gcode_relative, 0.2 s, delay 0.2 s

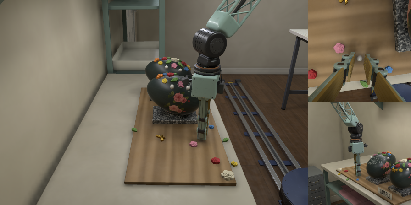R 818 361 900, 0 0 -100, -28 -96 0, 26. Base. Camera 965 1257 1446, 4 -90 -43, -100 -4 -1

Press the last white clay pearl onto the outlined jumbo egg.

G91 G1 X0.1 Y0.1 Z2.1 A0.0 B0.0 C0.0 S10.6
